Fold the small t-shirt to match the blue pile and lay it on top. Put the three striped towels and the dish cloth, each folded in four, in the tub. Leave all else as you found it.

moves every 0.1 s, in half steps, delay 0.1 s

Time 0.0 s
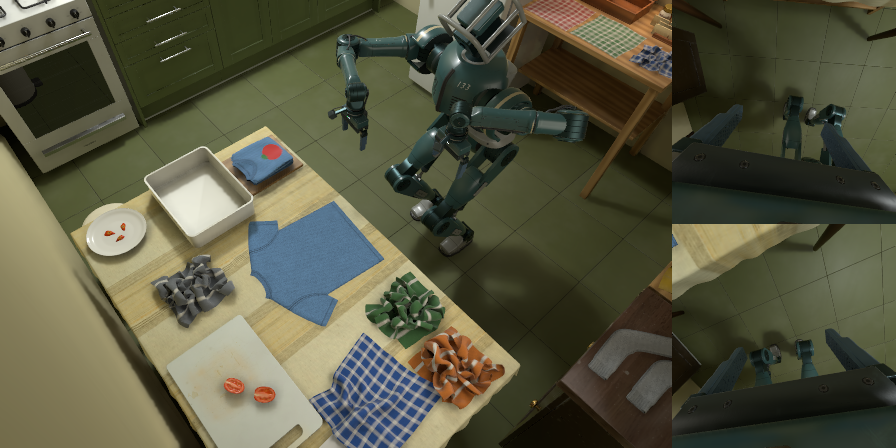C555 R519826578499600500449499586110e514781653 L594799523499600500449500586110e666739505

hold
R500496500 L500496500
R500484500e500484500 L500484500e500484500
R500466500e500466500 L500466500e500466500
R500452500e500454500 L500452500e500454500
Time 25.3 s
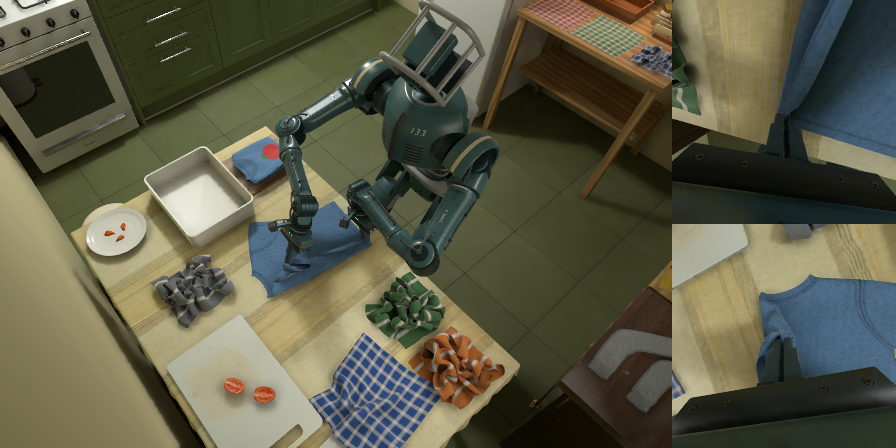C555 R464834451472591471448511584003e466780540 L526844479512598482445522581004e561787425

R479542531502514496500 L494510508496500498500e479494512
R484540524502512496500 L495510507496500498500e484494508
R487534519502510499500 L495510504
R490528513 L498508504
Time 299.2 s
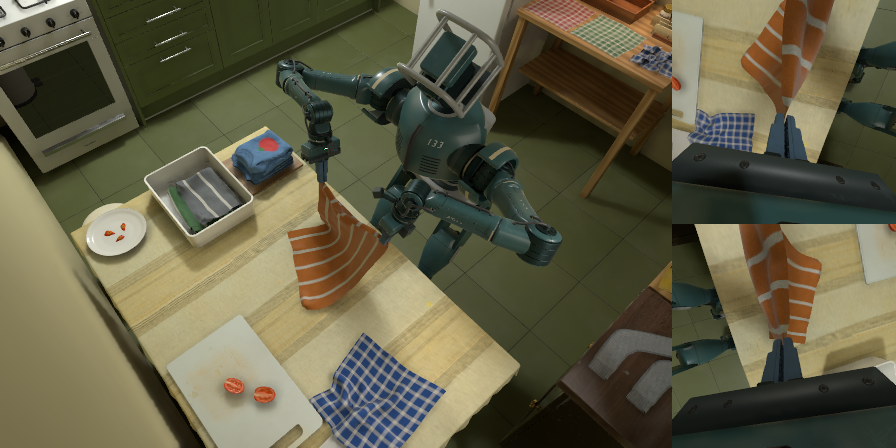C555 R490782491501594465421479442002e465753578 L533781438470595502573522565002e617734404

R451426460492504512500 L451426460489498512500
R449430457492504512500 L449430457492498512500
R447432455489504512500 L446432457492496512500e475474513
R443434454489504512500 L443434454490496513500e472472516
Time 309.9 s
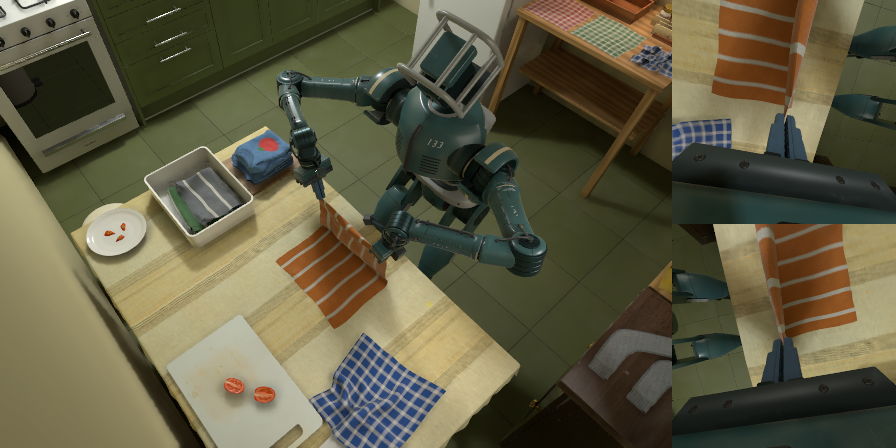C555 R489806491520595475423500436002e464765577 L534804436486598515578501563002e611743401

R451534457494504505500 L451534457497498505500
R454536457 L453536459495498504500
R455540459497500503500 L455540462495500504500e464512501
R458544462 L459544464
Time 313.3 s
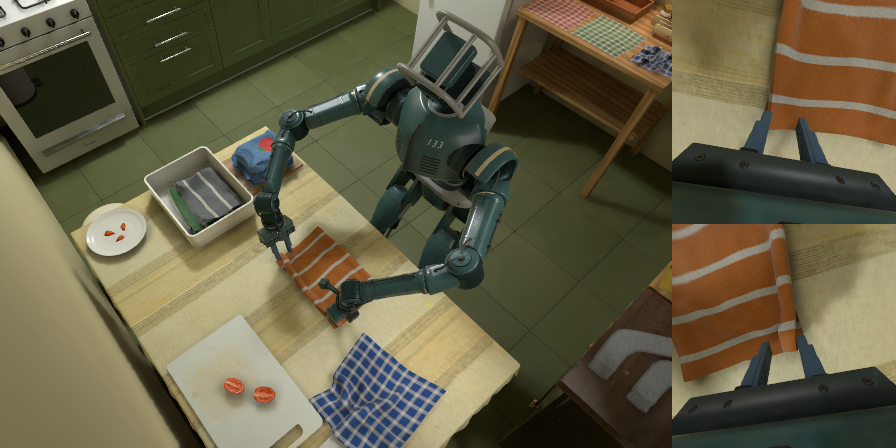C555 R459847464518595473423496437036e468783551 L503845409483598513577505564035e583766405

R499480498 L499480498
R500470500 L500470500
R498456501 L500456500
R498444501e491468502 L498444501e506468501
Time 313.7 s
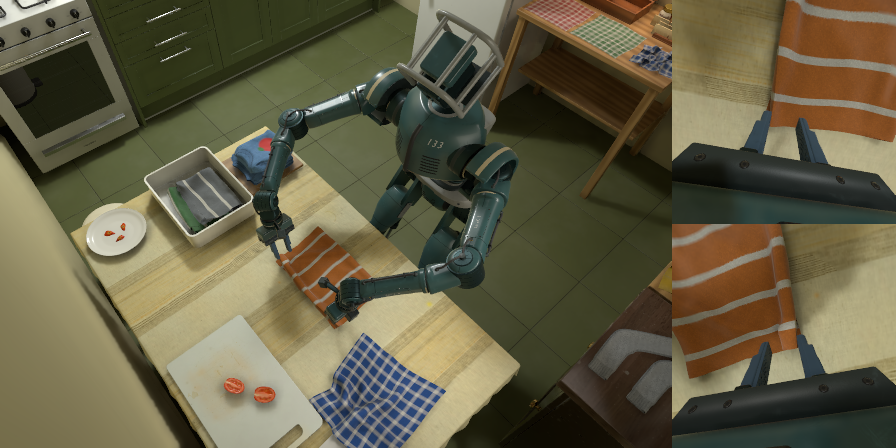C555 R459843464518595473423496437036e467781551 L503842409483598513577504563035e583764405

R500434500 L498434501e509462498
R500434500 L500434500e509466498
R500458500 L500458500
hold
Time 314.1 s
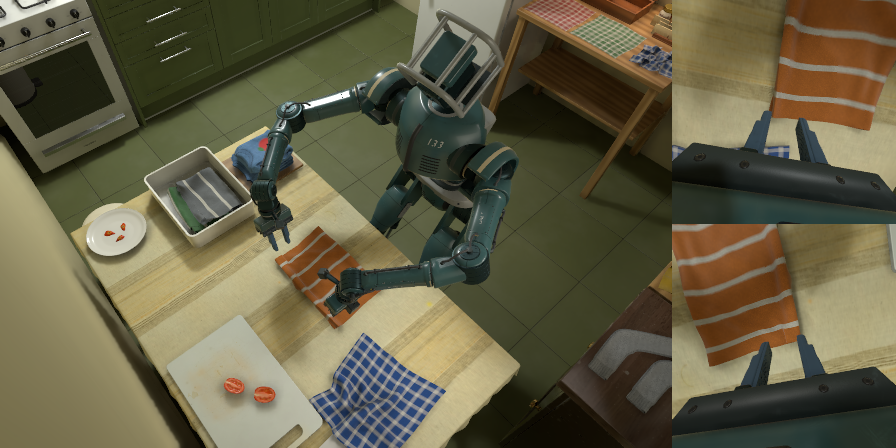C555 R458830464517595473423496437036e466774552 L503828409483598513577505563035e585757404

hold
hold
L500500500
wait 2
R501502502
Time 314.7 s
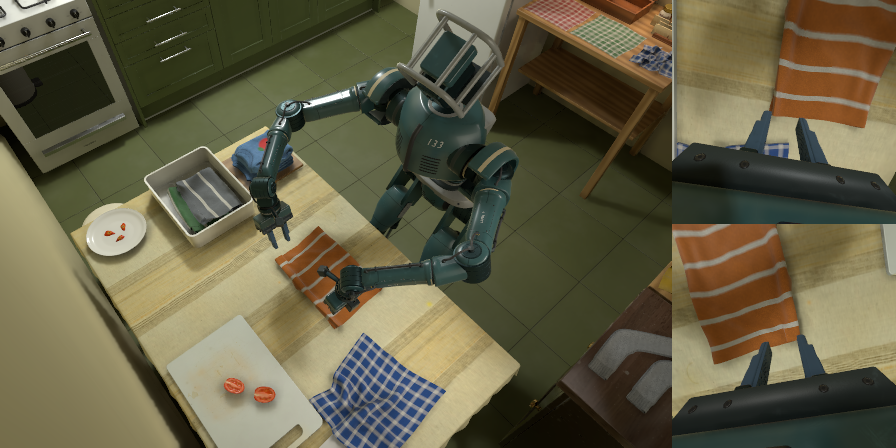C555 R459828464518595473423496437036e466774552 L503827409483598513577505563035e585756404

hold
hold
R501500502500502500510 L500500500500502500510
R508496509502508499500 L497496500497508500500
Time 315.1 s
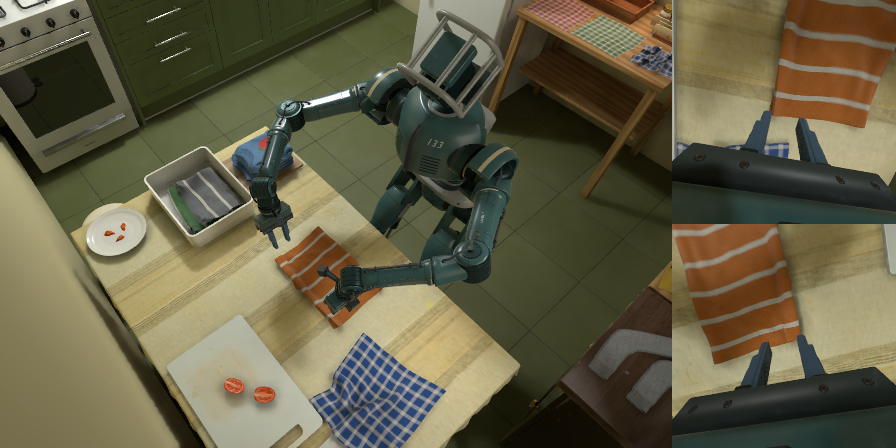C555 R459829464518595473423496437036e466774552 L503827409483598513577505563036e585756404

R517492517502516499500 L493492504494516499500
R526490525502526499500 L489490509490526498500
R531490531500532497500 L486488512490532498500
R534492534500534497500 L482488515489534499500
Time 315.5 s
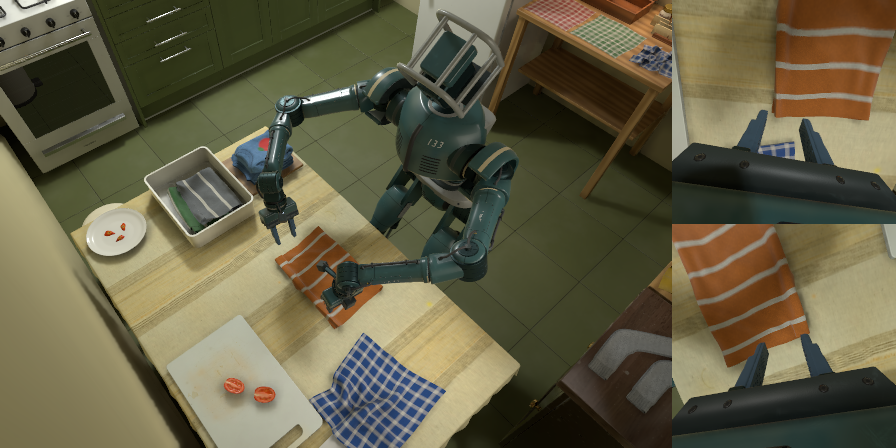C555 R463827468514595472414498449046e465773557 L501825411486598510586507551045e583756405

R532494533500534497500 L480490517489532499500
R531494528502534499500 L478494521489532499500
R529494528503532497500 L475494523487534497500e468490518
R527496527502534496500 L475496526487534497500e465486521
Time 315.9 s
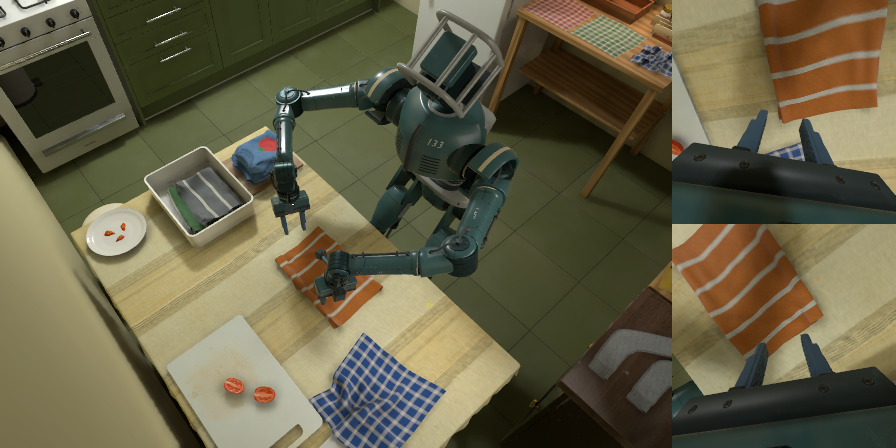C555 R470825475508595469404499471046e464773566 L497824415489599505595509528045e578755408

R526498525502534496500 L473496527490534498500
R525500524500534497500 L473498527490534498500
R524500522500534497500 L470498530489532499500
R522500521502534496500 L470500533489534499500
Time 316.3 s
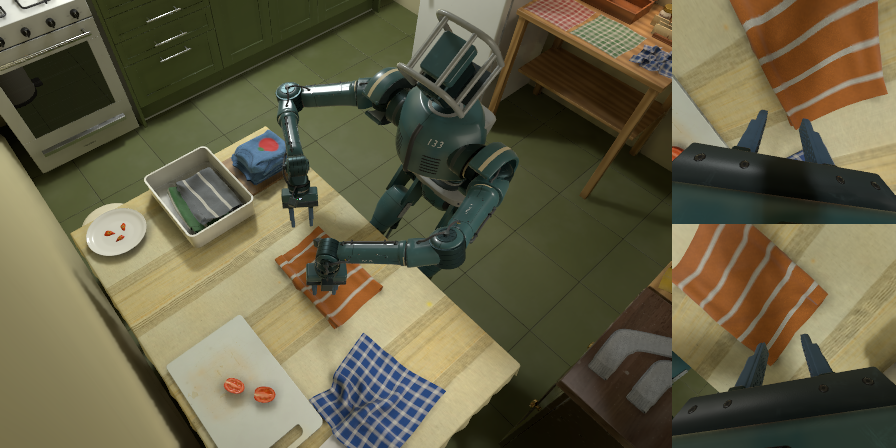C555 R475825480502595468400501496046e464772572 L491823421491600499600509502045e570753412

R520500517503532497500e499494506 L470500533489534499500
R517502514502534499500e500494503 L467502535487534497500
R517504514500534497500 L462502542487532497500
R516508513502534496500 L459504547489532499500
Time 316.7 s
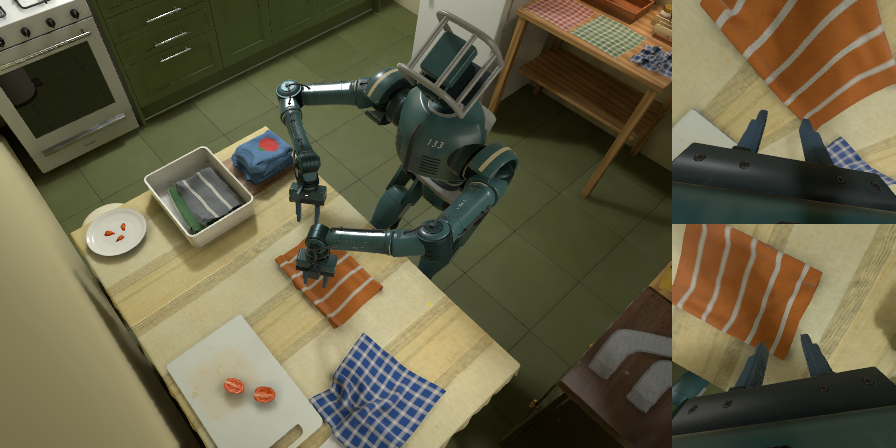C555 R479825483497595469402502518046e465772574 L485823427491599493598507480045e563753418

R516512513502534496500 L454508551489534499500e455506546
R515514511502534499500 L452510555489534499500e451504554
R513516513502532499500 L452512558489532499500
R513520510500532497500 L450514562489534499500
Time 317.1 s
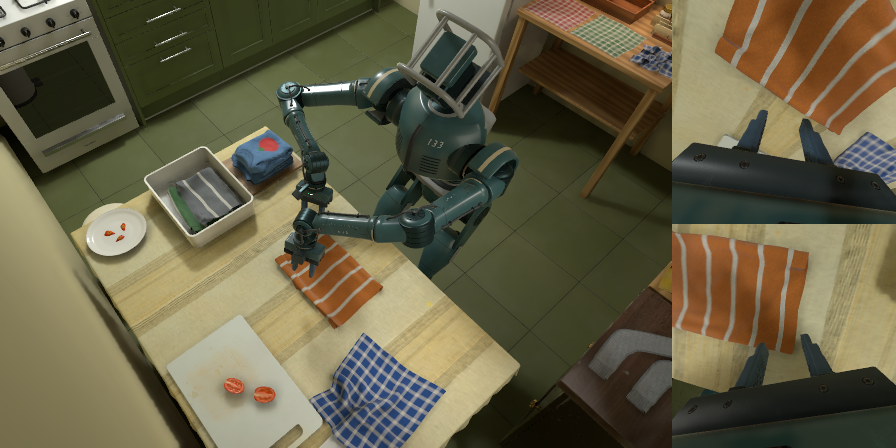C555 R482827486491595471409504542046e465773574 L476825438490599487590503457045e553754428

R510522509500534497500 L450516562489534499500
R509526508500532497500 L455522561490530498500
R511530507502526499500 L456528560492526499500
R508532504502518499500 L464538553493520501500
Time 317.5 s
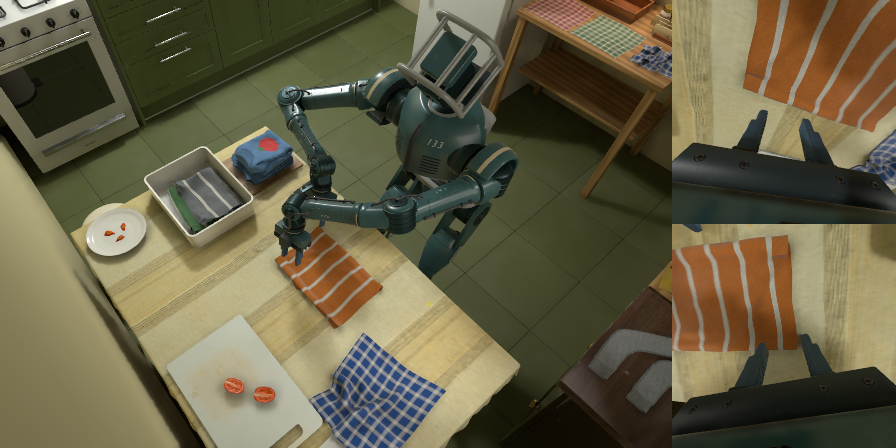C555 R485833488486596474424506564046e465777572 L465829453488597481576497435045e544759441

R506532501502512499500 L472540541496514501500
R504528499500508500500 L480536529497508500500
R504522499500504500500 L487526521
L493514511498502501500
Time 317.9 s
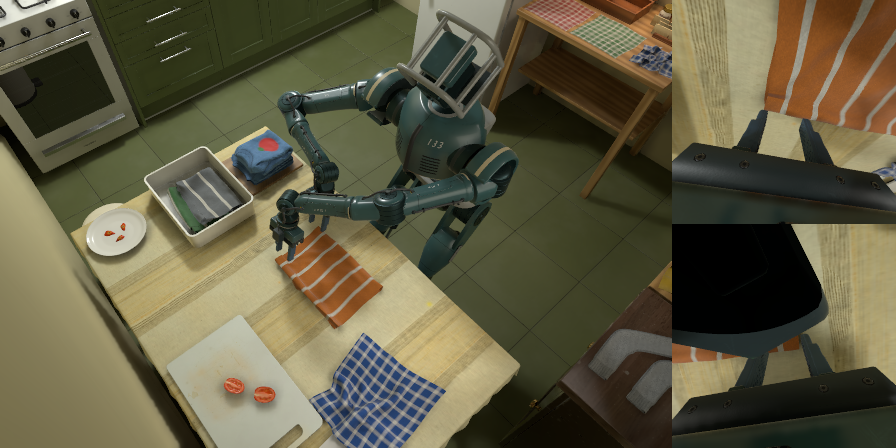C555 R486839488484596476429506571046e466780570 L460837461486597479569495428045e539766454

R500502500 L497504503
R500500500
hold
R500502500 L500502500
R498508501 L497510500498500501500
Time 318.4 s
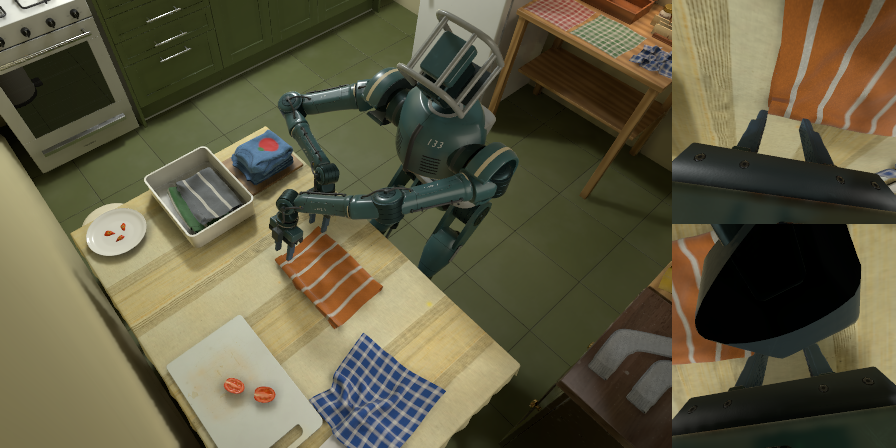C555 R486840488484596476429506571046e466781570 L459838462485597479569495428045e538768456

R498516501 L494520502498500504500e498506510
R498522501500502500500 L491526505497500505500
R500522500 L489524506495500507500
R501518502 L491522505497500505500
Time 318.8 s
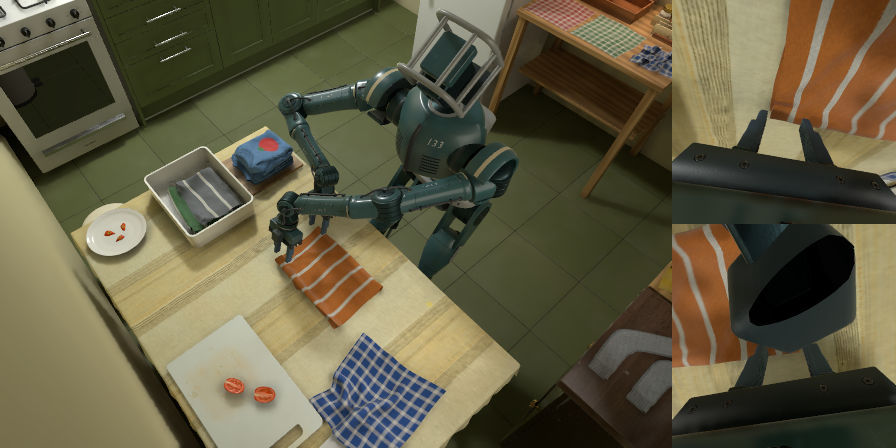C555 R486844489484596477430506571046e467782570 L458842463482596477569495428045e538770458

R500514503 L494516502497502505500
R498508501
L498502501
hold
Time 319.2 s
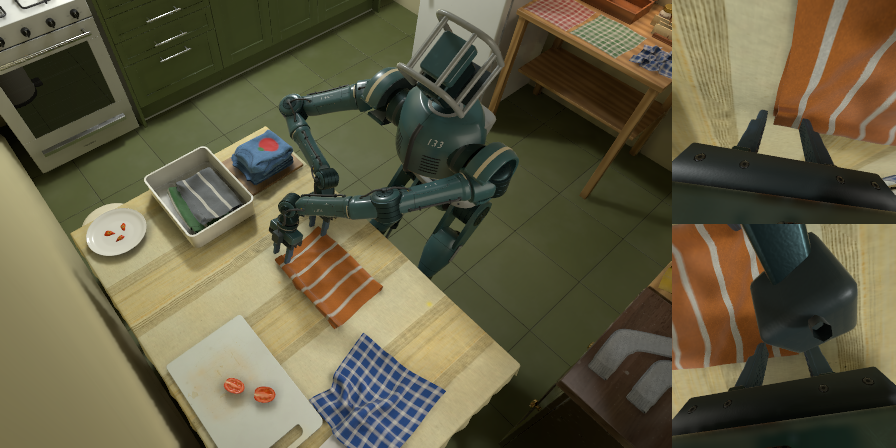C555 R486846489484596477430506571046e467784571 L457845463479595475569496427045e538772459

hold
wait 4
R500498500
Re497492500
hold
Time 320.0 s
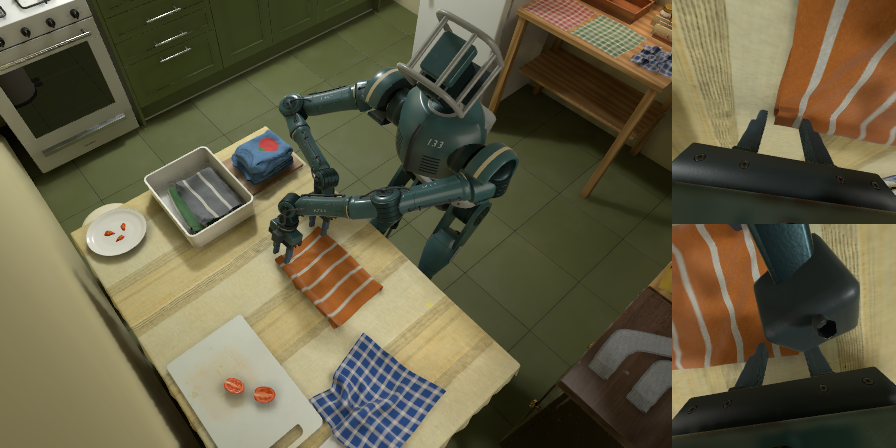C555 R486846489484596477430506571046e467784571 L456845463479595475569496427045e538772460

hold
R500510500 L500508500
R500518500 L502516499
R500522500 L500520500e502526506
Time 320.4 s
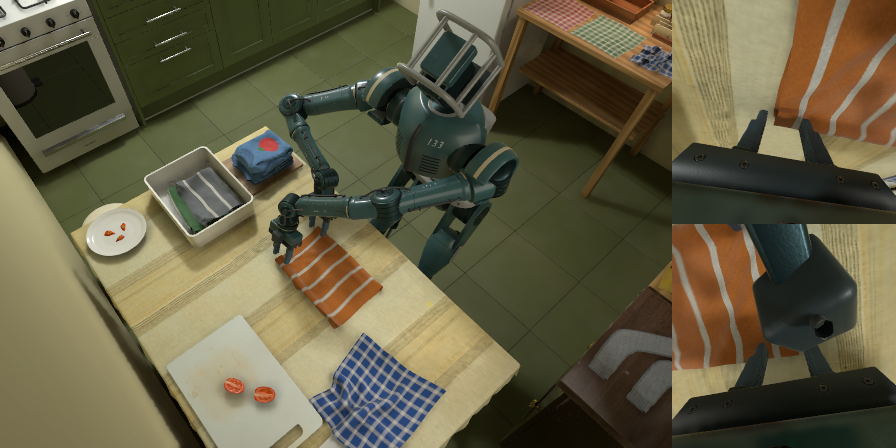C555 R486847489484596477430506571046e467783570 L456846463479595475569496427045e538772460

R500520500 L500518500e502532506
R500516500 L501516502e502528506
R502512499 L500512500e501520504
R502508499 L500506500e500512503
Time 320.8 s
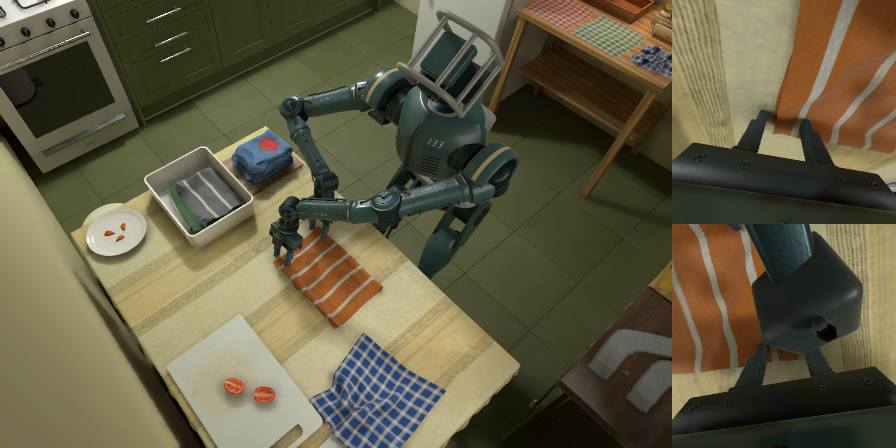C555 R486851489484596477430506571046e467785570 L456850463480595475569496428045e539778461

Le500506500
R500502500
hold
R500502500499500498494 L500502500500500500494
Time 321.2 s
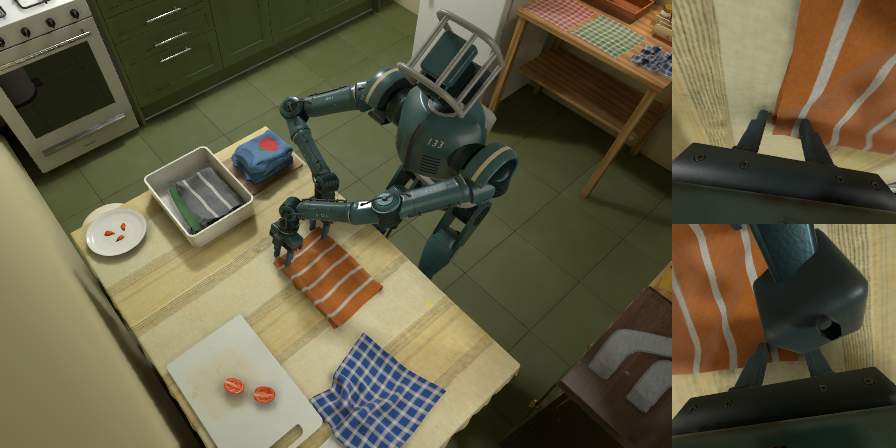C555 R486851489484596477430505571046e467785570 L456850463479595475569496428045e539779461

R503504497 L503504497
R508504494499500498494 L506504492499500498494
R509506490499500498494 L508504491
R509506490499500498494 L511506488500498497494
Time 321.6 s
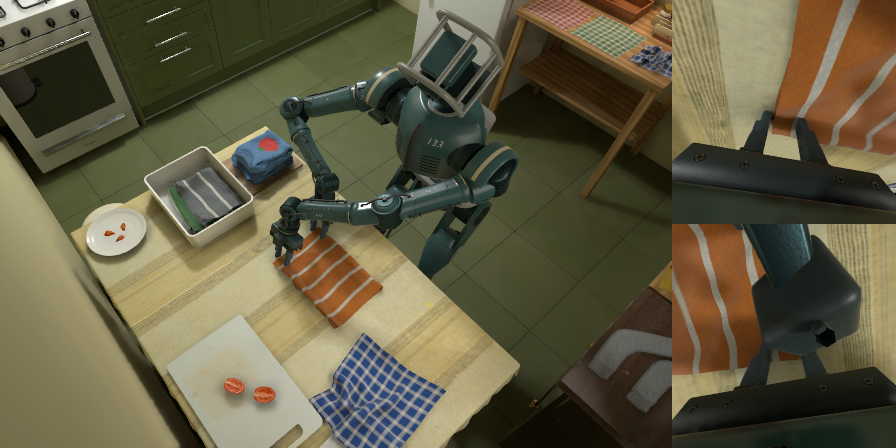C555 R486851489483596477430505571036e467786570 L457850463479595475569496427036e539779460

R511506488 L510506487
R511506488500498497494 L508506488499500498494
L507506489
R505504496499500498494 L505506493499500498494
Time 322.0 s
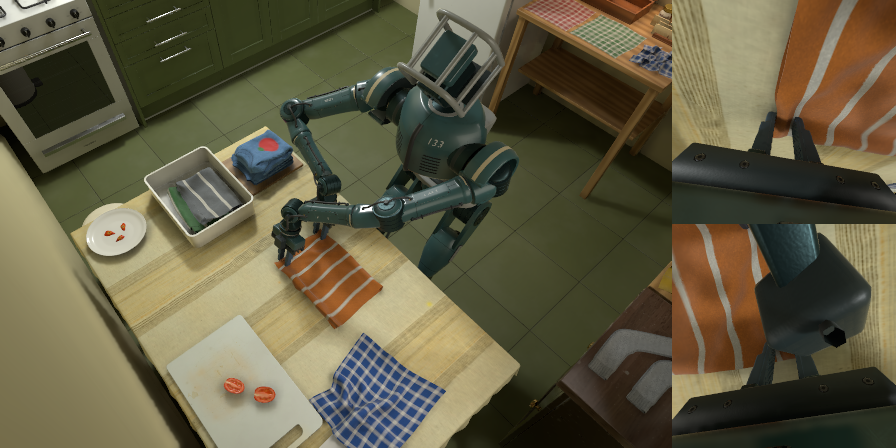C555 R488851487483596477430505571027e468786568 L458850462479595475569496427024e540779457

R503504497499500498500
R500506500500500500494 L500506497500498500494
hold
R498506501502500499495 L498506501500500500496
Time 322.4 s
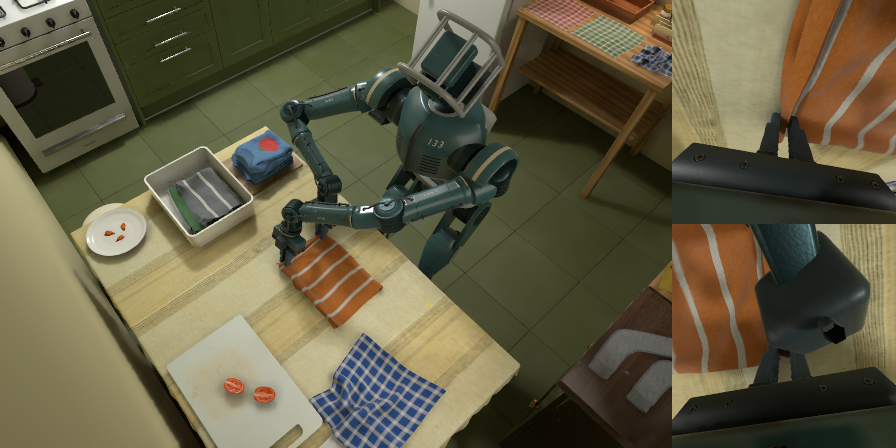C555 R488851486484596476430506571015e468786567 L459850461480595475569496428013e540779456

hold
R497506503500500500496 L497506503502500499497
hold
R498506504
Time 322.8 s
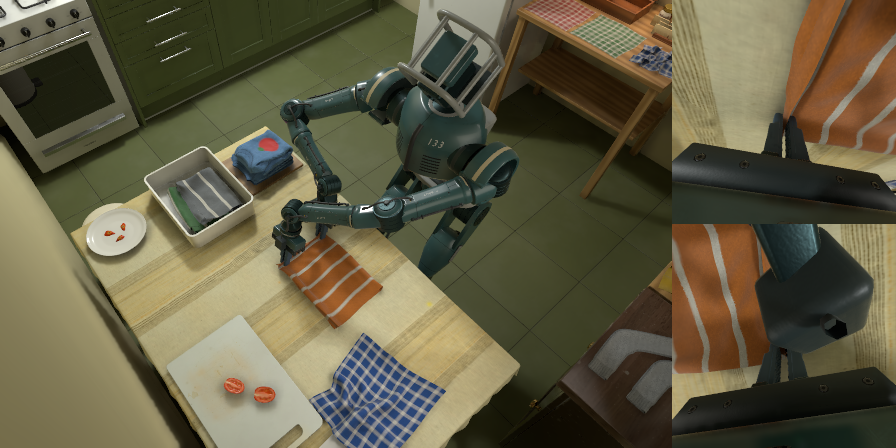C555 R488851486484596475430507571010e468787567 L459850461481595474569495428006e540779457

R498506504503500500500 L498506501501502502500
R498502504503500500497 L497502503501502502497
R498484504 L497484503501500502500
R498458501502500499497 L498458501501500502504
